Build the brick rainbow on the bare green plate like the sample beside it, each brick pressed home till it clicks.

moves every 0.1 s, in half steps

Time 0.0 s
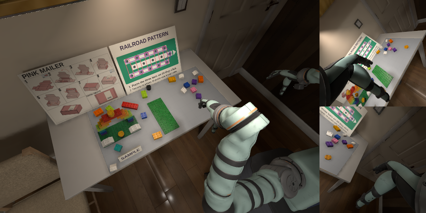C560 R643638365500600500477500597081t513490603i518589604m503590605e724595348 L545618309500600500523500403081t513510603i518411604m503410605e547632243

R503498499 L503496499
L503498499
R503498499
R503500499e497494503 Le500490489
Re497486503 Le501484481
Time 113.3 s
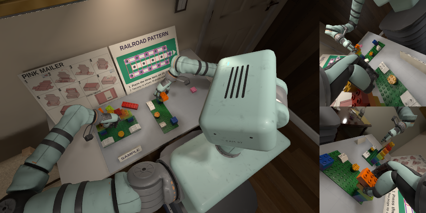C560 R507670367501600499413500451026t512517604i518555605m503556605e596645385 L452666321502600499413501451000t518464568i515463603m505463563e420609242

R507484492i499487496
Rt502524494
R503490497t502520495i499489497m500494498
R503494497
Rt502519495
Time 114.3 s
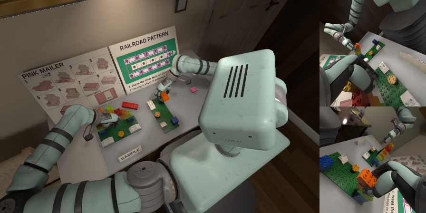C560 R508668367501600499413500451027t512517605i518556605m504556605e597644386 L452666321502600499413501451000t518464568i515463603m505463563e420608241

hold
R503498499
Rt501517496
R503496499t500509499i500495499m500497499
R503494497t499500500i499500500m500499500
Rt500499500i500501500m500501500
Rt500499500i500502500m500502500
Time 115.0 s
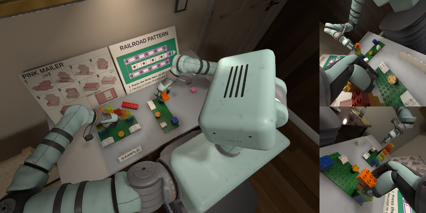C560 R509668366501600499413500451029t512515605i518557606m503557605e597644386 L452666321502600499413501451000t518464568i515463603m505463563e420608241

R503496499t500499500i500502500m500503500
Rt500498500i500503500m500503500
R504494500t500493500i500510500m500509500
R506490502502500501500t500489500i500514500m500514500
R505490504t500493500m500512500
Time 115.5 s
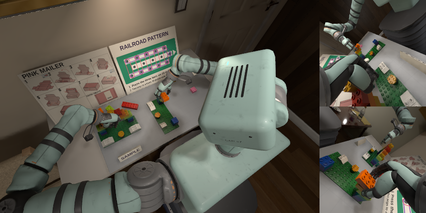C560 R509667367501600500413501451044t512509605i518566606m503566606e597643386 L452666321502600499413501451000t518464568i515463603m505463563e420608241

hold
R503496499
hold
hold
R503500497t501504500i500496500m500494500
R504502495499498502500t501510500i500490500m500489500
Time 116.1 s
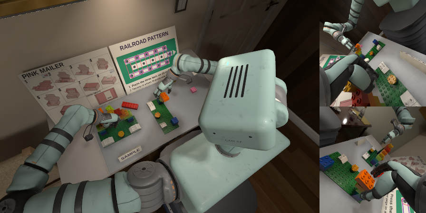C560 R509666367501600500413501451054t512506605i518572606m503572605e598643386 L452666321502600499413501451000t518464568i515463603m505463563e420608241

Rt500510500i500489500m500488500
Rt500510500i500489500m500488500
Rt500510500m500494500
Rt500500499i500498500m500499500
Rt501507498i500494498m500498498
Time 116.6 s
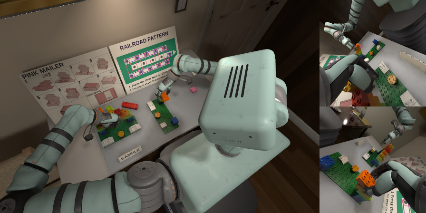C560 R509667367500600499413500450030t513517605i518559606m503559606e598643386 L452666321502600499413501451000t518464568i515463603m505463563e420608241

Rt502520494i499486496m500493497
R503498499t503531489i499480493m500489496
hold
Rt503531488i500479492m501488496
R503498499t503531488
R502500501
R502504501t502528490i498481494m500489497
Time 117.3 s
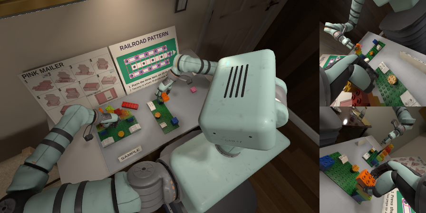C560 R509667367500600499413500450026t513519604i519557605m504558605e598643386 L452666321502600499413501451000t518464568i515463603m505463563e420608241

R501508503t501525492i498483495m500490497
R500512504t501522493i498485495m500491497
R500516506t501520494i499487496m500492498
R499520508501500498500t500517495i499488496m500493498
R499518508t500519495
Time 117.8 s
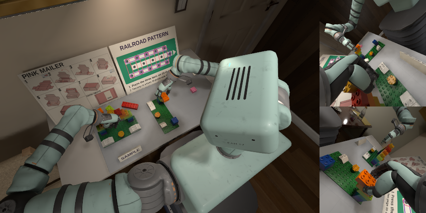C560 R509668367500600500413500450026t514519604i519557605m504557605e597644385 L452666320502600499413501451000t518464568i515463603m505463563e419609242

R500510504t500523494i499486496m500492498
R504498500t501527491i498483495m500491497e499506497
R506488496t501529490i498482494m500490497
R507488494
Rt502527491
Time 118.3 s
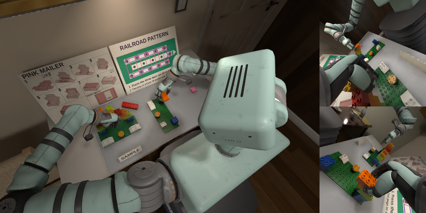C560 R509668367501600500413500450026t513519604i517557605m504557605e598644385 L451666321502600499413501451000t518464568i515463603m505463563e420609242

Rt502526491i500483494
Rt502524493i500484495m500491497
Rt501521494i500486496m500492497
Rt501519495i500487497m500493498
Rt500510498i500494499m500496499
R503494497t500501500i500500499m501500500
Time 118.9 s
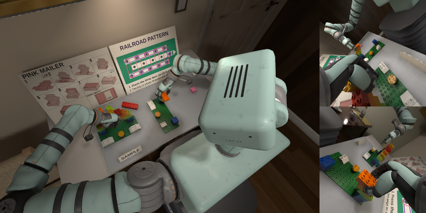C560 R509667367501600500413500450027t513518604i518557605m503558606e598644385 L452666321502600499413501451000t518464568i515463603m505463563e420608241

Rt500499500i500501500m500501500
Rt500499500i500502500m500502500
Rt500499500i500502500m500502500
R503496499t500498500i500502500m500503500
R503484499t500493500i500508500m500508500
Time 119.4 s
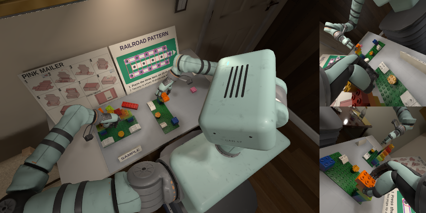C560 R510667366501600500413500450031t513516605i518560605m503560606e598644385 L452666321502600499413501451000t518464568i515463603m505463563e420608241

R503466499500502500500t500489500i500513500m500513500
R509456510500510500500t500485500i500517500m500516500
R526456527500524500500
R540468541500534500500
R548490553500538500500
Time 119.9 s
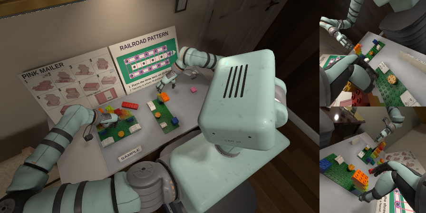C560 R514658372501600500406501465065t513500605i518578605m503578606e604636388 L452666321502600499413501451000t518464568i515463603m505463563e420608241

R553506559502538501500
R553516557502538501500e562508483
R551518556500538500500
R549520555500536500500
R549522555500536500500
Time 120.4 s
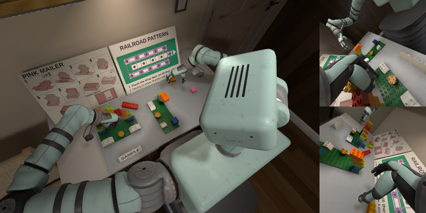C560 R527662388500600499400500500067t513499605i518578605m503578606e621637383 L452666321502600499413501451000t518464568i515463603m505463563e420608241

R549522555501538498500
R552522554503538499500
R552520554502538501500
R550520553500538500500
R549520555501536498500e528506483
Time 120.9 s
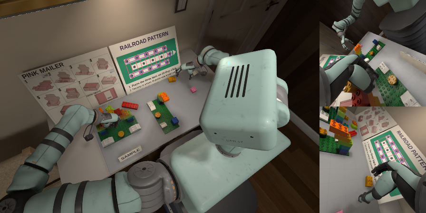C560 R541669403500600499406500535067t513499605i518578605m503578606e633636378 L452666321502600499413501451000t518464568i515463603m505463563e420608241

R549522555503536499500
R549522555502538501500
R549520555500538500500
R550520553501538498500
R550520553503538499500
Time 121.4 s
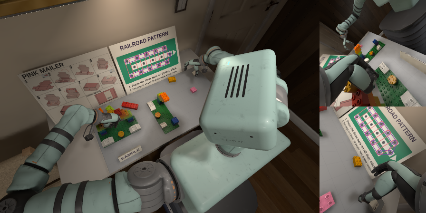C560 R554675419500600499425501566067t513499605i518578605m503578606e639636374 L452666321502600499413501451000t518464568i515463603m505463563e420608241

R548520555502536501500
R548522555500536500500
R546528552501538498500
R538532540503534499500
R525536525503526499500
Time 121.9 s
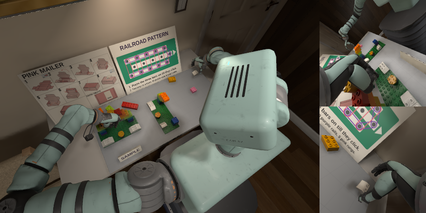C560 R567683434500600500451500587067t513499605i518578605m503578606e640638372 L452666321502600499413501451000t518464568i515463603m505463563e420609241

R513528511500516500500
R505510504500508500500
hold
hold
hold
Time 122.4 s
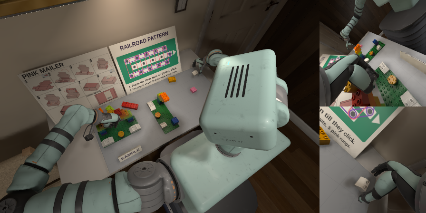C560 R568687435500600500458500591067t513499605i518578605m503578606e640641372 L452666321502600499413501451000t518464568i515463603m505463563e420608241

hold
hold
R499498497
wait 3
R500512496t500505500i500495500m500495500
R500526496t500511500i500489500m500489500
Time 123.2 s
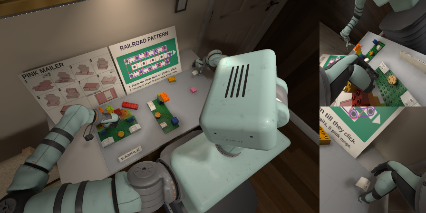C560 R568688435500600500458500591065t513500605i518578605m503577606e639641372 L452666321502600499413501451000t518464568i515463603m505463563e420608241

R501526498t500512500i500488500m500489500
R501516498t500511500i500489500m500488500
R501506498t500511500i500488500m500487499
Rt500510500i500489500m500492500
R501496498t500510500i500494500m500494500
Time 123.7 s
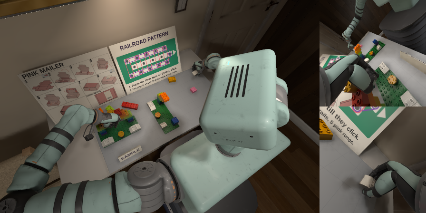C560 R568693435500600500458500591031t513516605i518559606m503559605e639644371 L452666321502600499413501451000t518464568i515463603m505463563e420608241

Rt500501499i500498499m500498499
Rt501512497i500491497m500494498
Rt502524492i499482494m501490496
Rt503531489i499480493m501489496
hold
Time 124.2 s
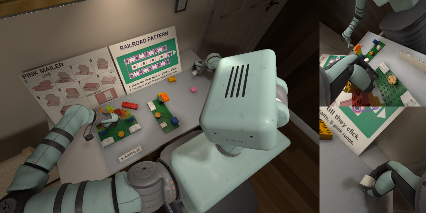C560 R568693435500600500458500591026t513518604i517557605m504557605e639644371 L452666321502600499413501451000t518464568i515463603m505463563e420608241

Rt503532488i500479493m500488496
R501496498t503531488
R501492498t503529489i500480493
R501482498t503525491i499483494m500490496
R501458498t502521494i499486496m500492497
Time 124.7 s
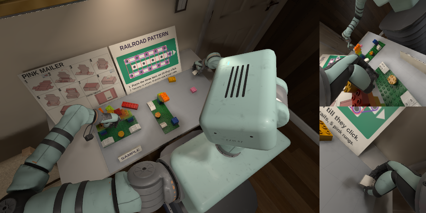C560 R568691435500600500458500591026t513519604i518557605m503557605e639643372 L452666321502600499413501451000t518464568i515463603m505463563e420608241

R501440498t502517496i499488497m500493498
R501454498t501515496i500490497m500494498
Rt501513497i500491497
Rt501512498i500492498m500495499
Rt501517496i499489497m501494498
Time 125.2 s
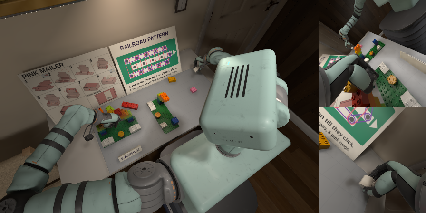C560 R568683435500600500458500591027t513517604i518557605m503557605e640639373 L452666321502600499413501451000t518464568i515463603m505463563e420609241

R500496496500498500500t502524493i499485496m501492497
R493492480500492500500
R483488461500486500500t502525493m500491497
R472482440500478500500t502524493
R462476421500470500500t502523493
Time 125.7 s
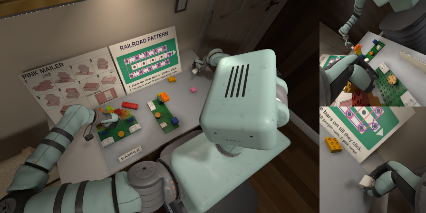C560 R565682429500600500451500587026t513518604i518556605m504556605e641637372 L452666321502600499413501451000t518464568i515463603m505463563e420608241

R458472409500464500500t502521495i500487496
R454472403498462499500t501519495i500488496m500492497
R452472402497462501500t501518496m500493498
R454472403497464501500t501517496i499490497
R454472403498462499500t501516496m500494498e485506511
